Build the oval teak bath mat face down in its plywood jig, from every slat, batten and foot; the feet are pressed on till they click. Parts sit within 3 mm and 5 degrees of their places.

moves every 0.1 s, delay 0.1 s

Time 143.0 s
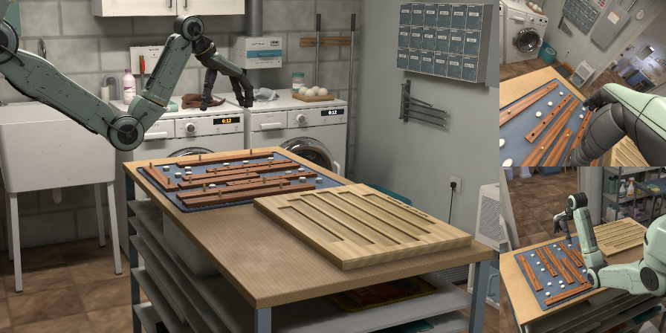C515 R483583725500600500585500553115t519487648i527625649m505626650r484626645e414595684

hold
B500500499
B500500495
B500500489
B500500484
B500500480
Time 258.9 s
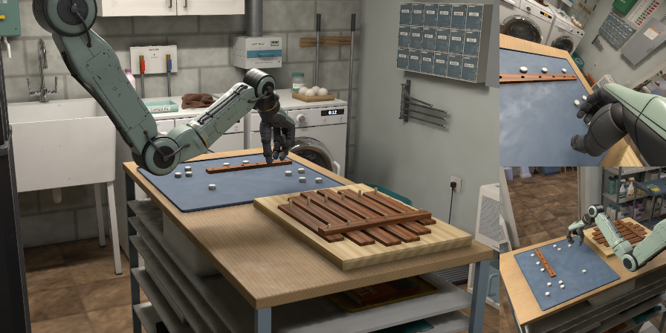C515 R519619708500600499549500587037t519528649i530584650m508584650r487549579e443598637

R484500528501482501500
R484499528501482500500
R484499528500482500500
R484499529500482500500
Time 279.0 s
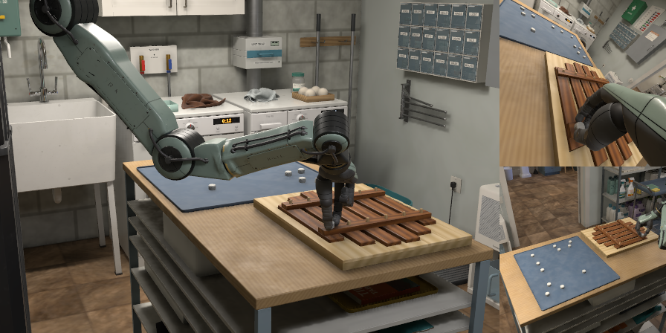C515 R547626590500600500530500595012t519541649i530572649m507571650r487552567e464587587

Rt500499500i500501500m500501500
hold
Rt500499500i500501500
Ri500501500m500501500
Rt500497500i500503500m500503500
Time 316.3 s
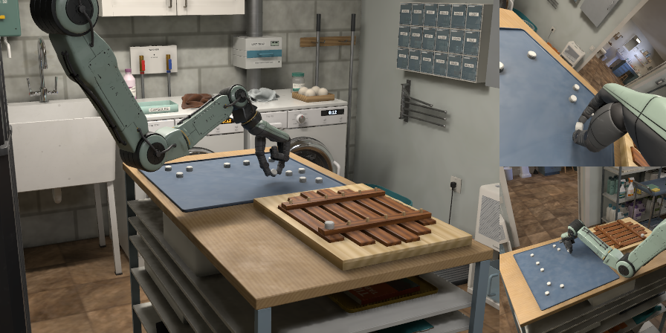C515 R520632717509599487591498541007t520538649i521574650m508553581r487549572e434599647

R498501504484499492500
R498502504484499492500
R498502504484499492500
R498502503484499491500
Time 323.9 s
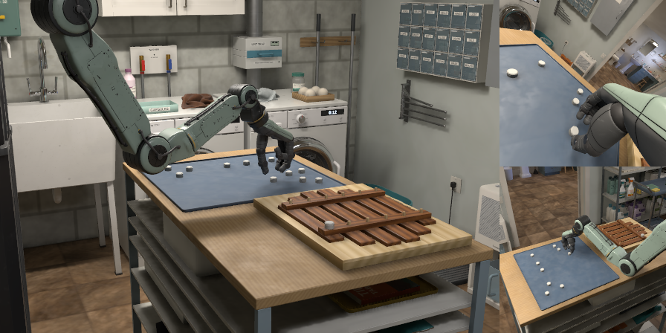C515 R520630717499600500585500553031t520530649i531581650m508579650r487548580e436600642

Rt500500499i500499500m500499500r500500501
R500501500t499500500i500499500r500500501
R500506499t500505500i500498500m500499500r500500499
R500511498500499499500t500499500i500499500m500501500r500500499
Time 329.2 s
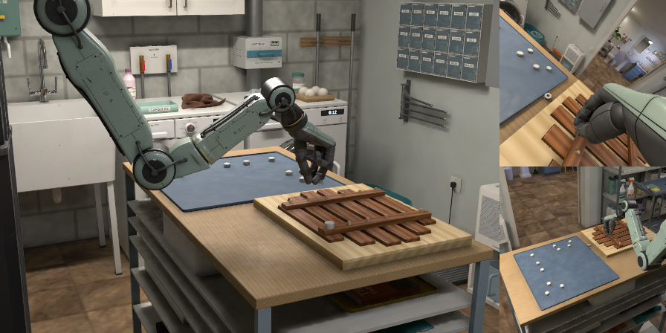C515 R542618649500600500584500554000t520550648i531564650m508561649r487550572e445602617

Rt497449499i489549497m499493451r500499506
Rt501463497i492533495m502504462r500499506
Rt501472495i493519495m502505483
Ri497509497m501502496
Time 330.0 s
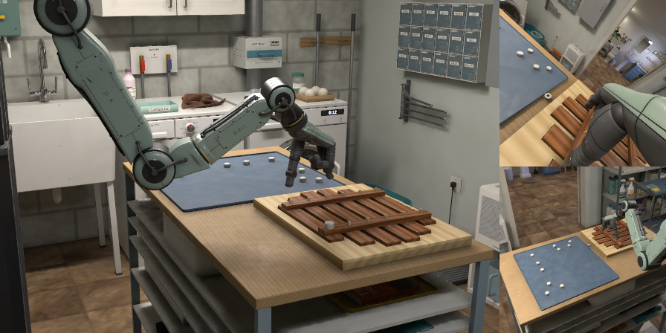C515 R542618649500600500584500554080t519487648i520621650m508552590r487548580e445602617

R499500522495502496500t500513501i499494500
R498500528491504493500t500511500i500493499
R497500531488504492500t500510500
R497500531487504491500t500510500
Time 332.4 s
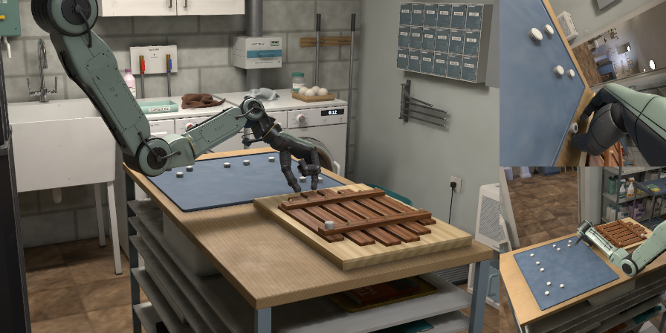C515 R542635684523587456592496540018t519531649i520582650m508553590r487548580e437601640

R500505500
R500503500
R500502500
hold
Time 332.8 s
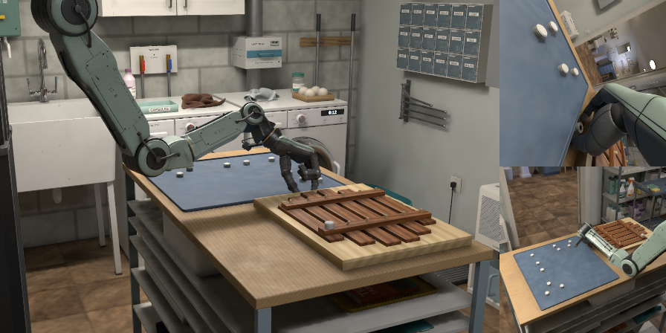C515 R542638684523587456592496540018t519531649i520582650m508553590r487548580e436601640

hold
Rt501503500i500497500
Rt501506500i500494500
hold
Rt501506500i501494500
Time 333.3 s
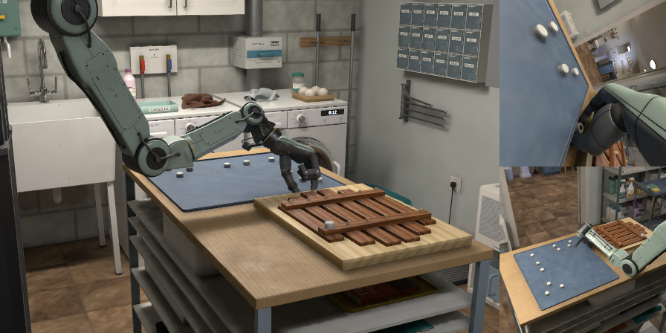C515 R542638684523587456592496540015t518532649i520580650m508553590r487548580e436601640

Rt502505500i501494500
Rt502506500i501494500
R500501500t502502499i500498499
Rt502506498i501495498m500499498r500500499
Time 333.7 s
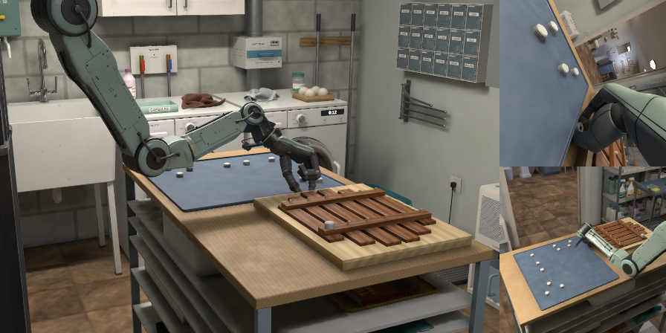C515 R542638684523587456592496540009t518536649i521574651m508553590r487548580e436601640

Rt502509497i501492497m500499496r500500496
Ri501493498
Rm500500496r500500496
Rt502506499i500496499m500500496r500500497
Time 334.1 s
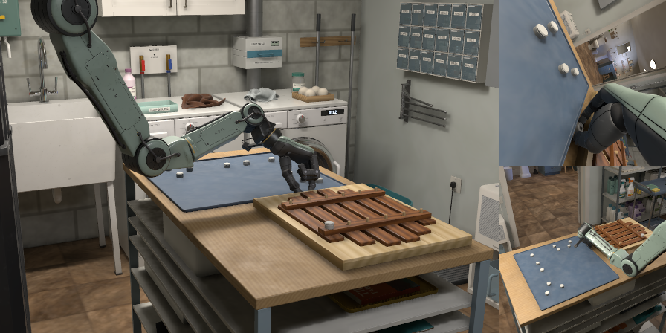C515 R542638684523587456592496540007t518537648i521573650m508552587r487548577e436601640

R500500500t502504499i500497499m500500496r500500497
R500498500m500500497r500501498
R500494500
R500486500
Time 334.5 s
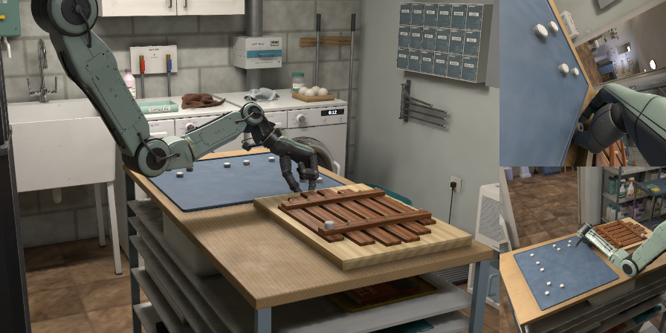C515 R542638684523587456592496540007t519537648i521574650m508552582r487549573e436601640

R499478501
R496473507502499501500
R492473512505499503500
R492481512510499506500
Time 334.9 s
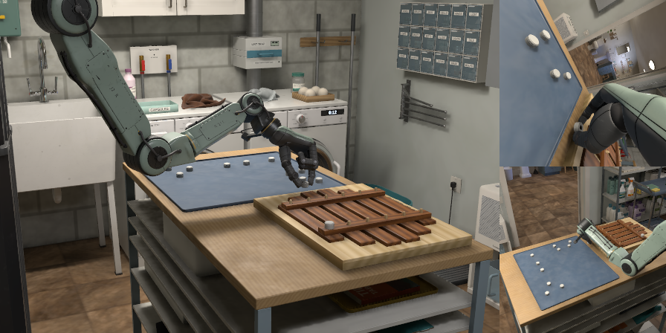C515 R541629685523587457591495540007t519537648i521574650m508552581r487549573e437600641

R494491509514499508500
R495496507515499508500
R494497507516498508500t501506499i501495499r500501499
R494498508516498508500i501494499m500501498
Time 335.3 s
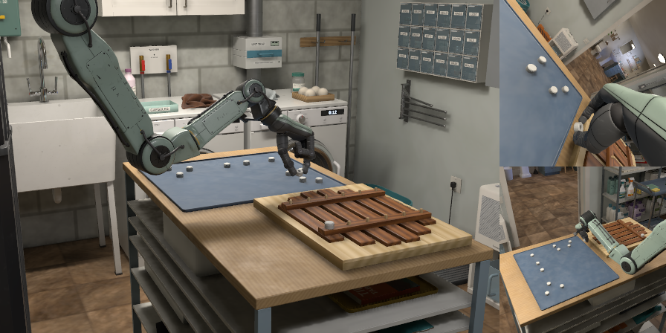C515 R537624691515596475591497541007t519537648i521574650m508552581r487549573e439600640

R494499508516499508500i501495499r500501499
R495499508516499509500t500505499i500496499r500500499
R495499508515498509500t500504499i500497499m500500501
R495499508515498508500t500505499i500496499r500500501
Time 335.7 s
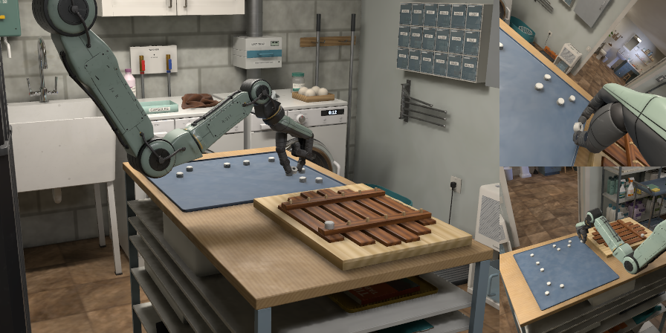C515 R534624695503600500590498543008t519537649i521573650m508553580r487550571e440600636

R494500508516498509500t501504499r500500501
R494501508516498509500
R495502508516499509500m500499501
R495503508516499509500
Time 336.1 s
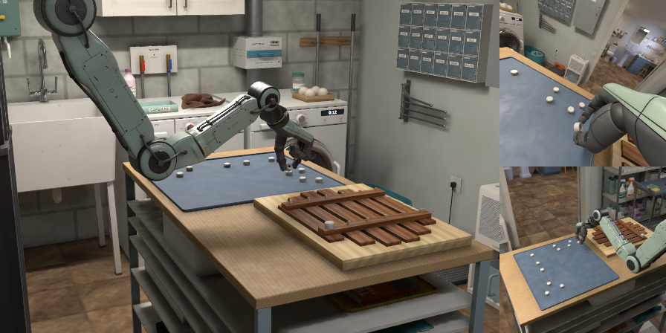C515 R531623700489597523589499546008t518537649i521574650m508553581r487550572e442601632

R494504508515498509500
R494505508515498509500t501505499
R494505508515498509500t501506499i501495499m500501499
R495507508515499509500t501505499
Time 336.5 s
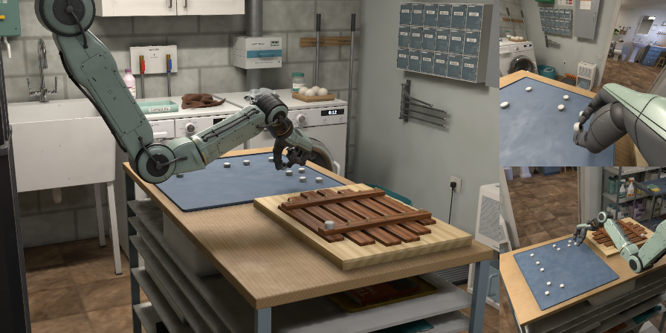C515 R528624705476586544588500548007t518537649i521574650m508552582r487550572e442602628

R495510509514499508500t501504499i501496499
R493519510510499506500m500500501
R493525510506500503500t500504499
R495522506
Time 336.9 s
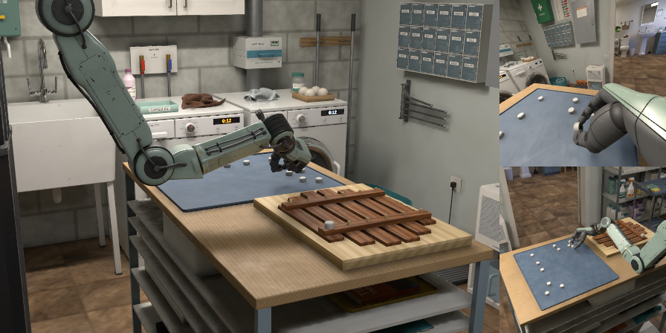C515 R525629710465572560587501550008t518537649i521574650m508553581r487550572e441602626

R498516502t500505499i500495499
R500511500500500500500t501504499i500496499m500500499
R500507499
Rm500499500
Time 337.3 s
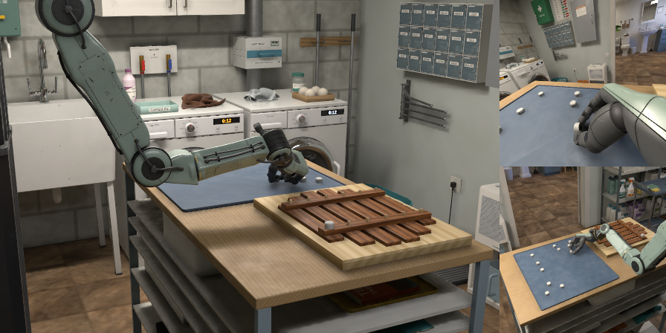C515 R523637712465571561587501550008t518537648i521574650m508553581r487550572e440603626

R500502500m500500501r500500501
hold
Rt499505499i501495498
Rt499506499i501494498m500500499r500500499
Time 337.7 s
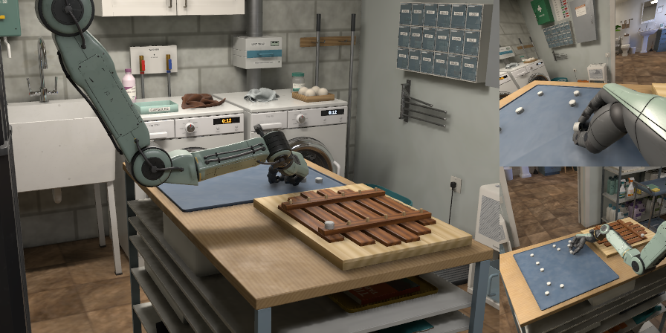C515 R524637712465571561587500550008t519537649i521574650m508553582r487550573e440603626

Ri501493498m500500498r500500498
Rt499507498m500500497r500501497
Rt499508498i501493498m500500497r500501497
Rm500501497r500501497
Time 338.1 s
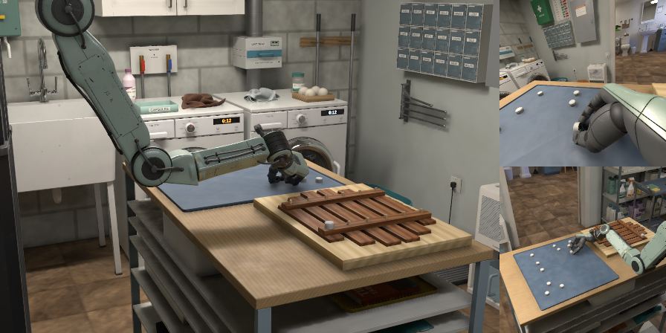C515 R524637712465571561587500549007t519537649i521573650m508553580r487550571e440603626

Rm500501497
hold
hold
hold
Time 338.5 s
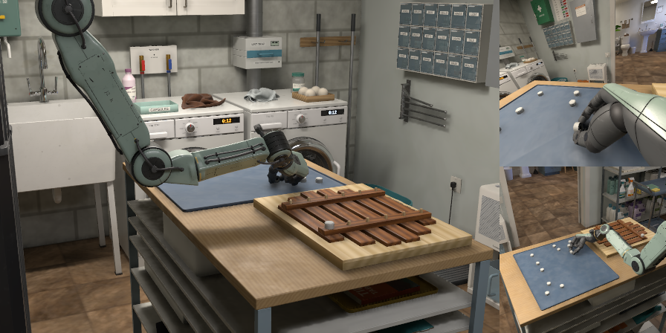C515 R524637712465571561587500549007t519537649i521573650m508554576r487551568e440603626

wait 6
R500502500
hold
hold
hold
Rt498507498r500500499
Rt499503499i500497499
Rt500499500i500501500r500500501
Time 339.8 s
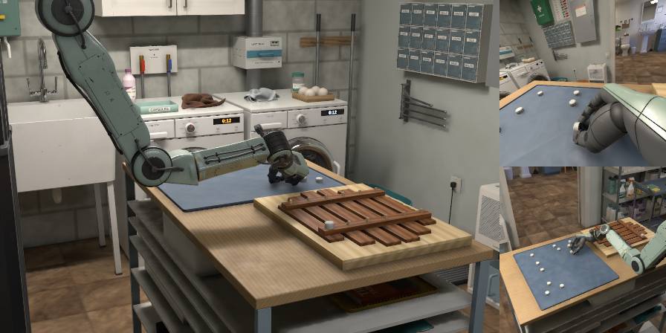C515 R524637712465571561587500549007t519537649i521573650m508554576r487551568e440603626

Rr500500501
Rt500499500
Rt499499500i500500499
Rt499498500i500501500
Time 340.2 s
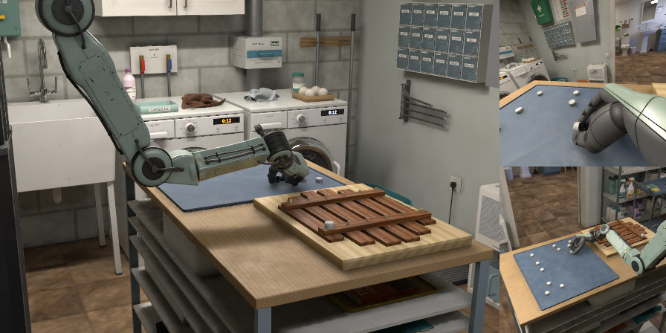C515 R524638712465571561587500549009t520536648i521575650m508554576r487551568e440603626

Rt499493500i499505500m500500501r500499501
Rt499492500i499507500m500498504r500498505
Rt499492500i499505500m500499504r500499506
Rt498494500m500498509r500499507
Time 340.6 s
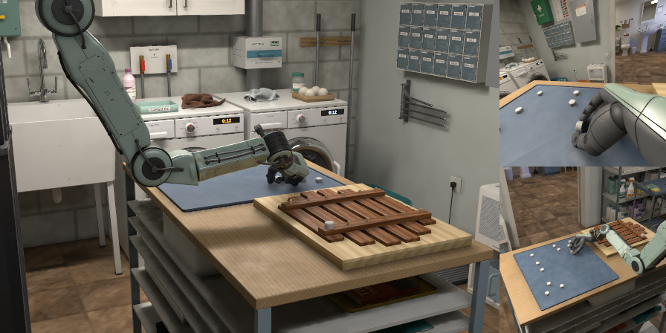C515 R524638712465571561587501549017t521531648i521581650m508553579r487550571e440603626

Rm500499508r500499506
Rt498500500m499500508r500499505
Rt499504500i500498500
Rt500508499i501494499m500501498r500500498
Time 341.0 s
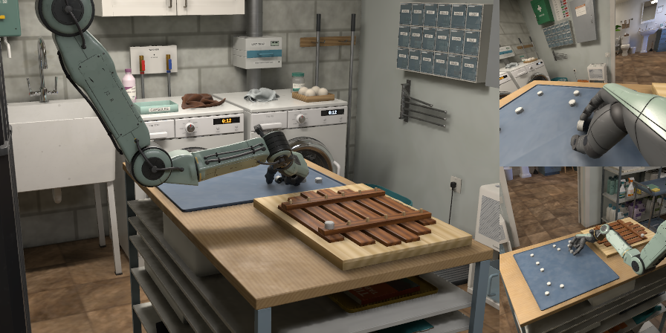C515 R524638712465571561587501550019t520528648i520582650m508552588r487549579e440603626

Rt500508499m500500496r500500496
Rt499506499i500494499
Rt498496501i499505501m500500503r500500503
Rt498493501m500500503
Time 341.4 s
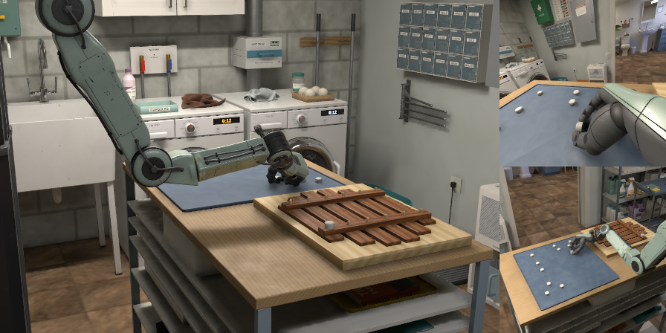C515 R524638712465571561587501550009t521536647i521576649m508552585r487549575e440603626

Rt497492502
Rm500501502r500500501
hold
R499501500t498497500
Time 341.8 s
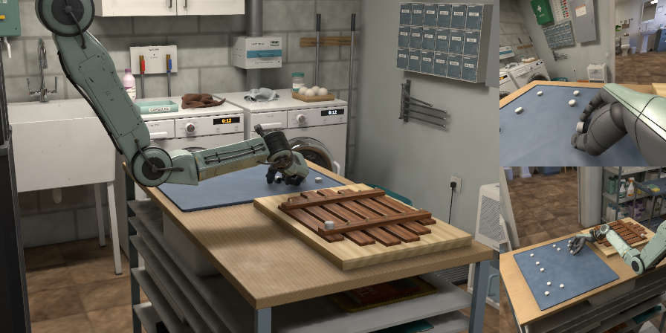C515 R524637712465571561587500549018t520530649i520582650m508552589r487549580e440603626

hold
Rt497497500
Rt497498500
hold
Rt497499500
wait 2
Rt497500500
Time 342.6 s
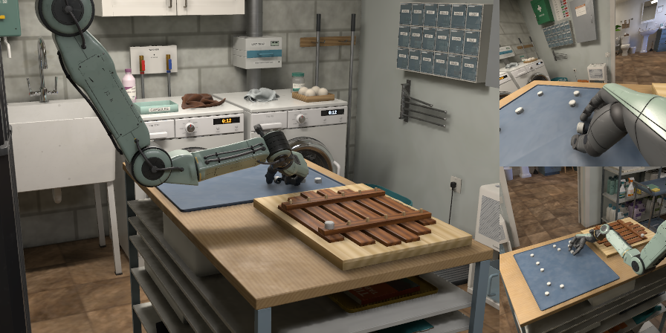C515 R524637712465571561587501550020t520529649i520582650m508553589r487549580e440603626

hold
R500499500t497501500
R500496501
R500495501495500496500
R499496502488500492500t501501500
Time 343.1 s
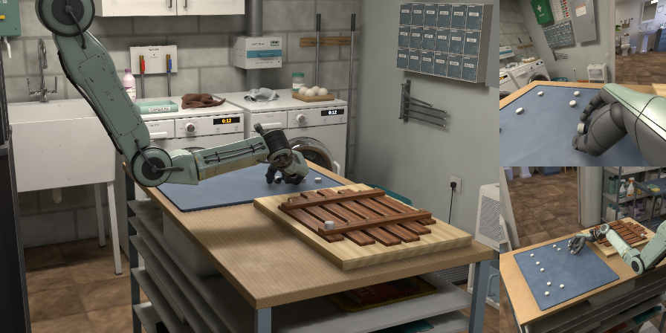C515 R524637712465572560587501550019t517530649i520582650m508553589r487549580e440603626

R498497503485500491500t502501500
R498497504484500490500
R498497504484500490500
R498498503484500490500t501500500
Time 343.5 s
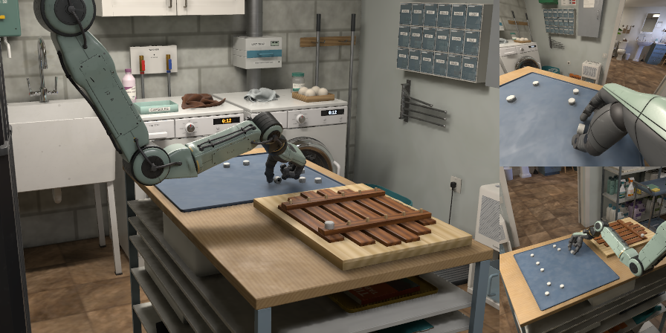C515 R523636712477588542587499549018t519530649i520582650m508553589r487549580e438603629

R498498503485500490500
R497498504485500490500
R497499504484500490500
R498499504484500490500
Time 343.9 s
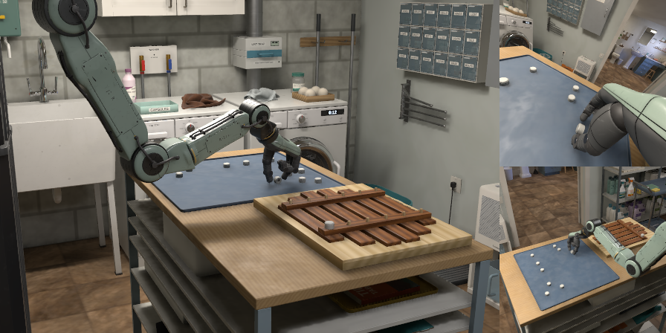C515 R523636713491598520587498549018t519530649i520582650m508553589r487549580e436603634

R498500504484500490500
R498500504484500490500
R497500504484500490500
R497500504484500490500
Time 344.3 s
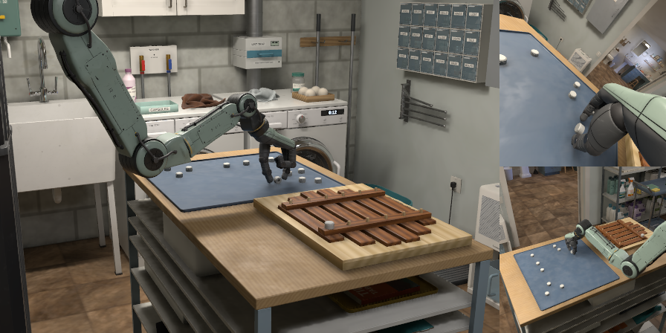C515 R523636713506600495587497550018t519530649i520582650m508553589r487549580e434601640

R498500503484500490500
R498501503484500490500
R498501504485500490500
R498501504485500490500
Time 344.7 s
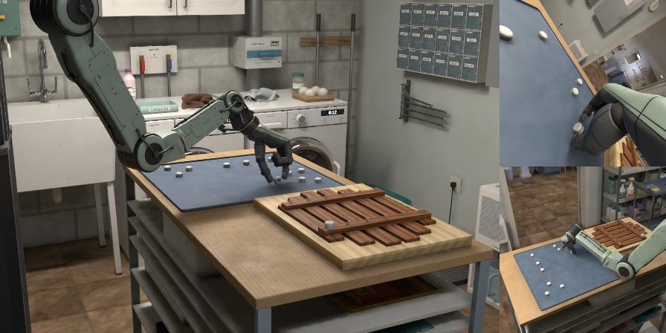C515 R523636713521593471586496550018t519530649i520582650m508553589r487549580e432600647

R497501503484500490500
R498501503484500490500
R498502503484500490500
R498502502485500491500
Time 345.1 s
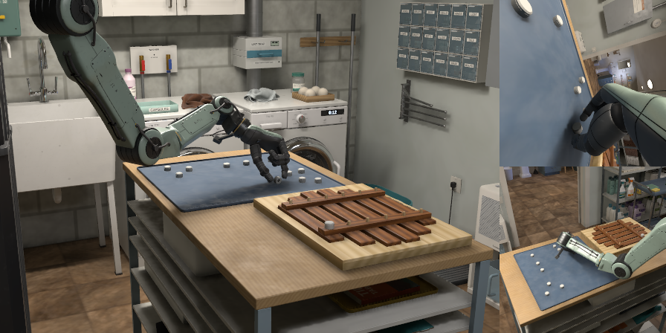C515 R522635714534579449586496551018t519530649i520582650m508553589r487549580e430598653

R499501502490500494500
hold
hold
hold
